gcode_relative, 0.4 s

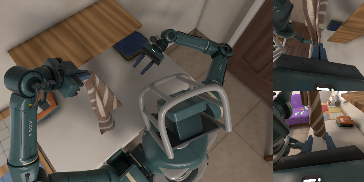R 367 -125 1087, -5 94 -35, 99 9 11, 40. L 347 126 1342, 9 -67 -74, 99 2 10, 3. Base. Camera 2 221 1891, 32 -29 -90, -66 -75 1

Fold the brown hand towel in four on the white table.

T2 G91 G1 X0.0 Y0.0 Z0.0 A0.0 B0.0 C0.0 S0.0
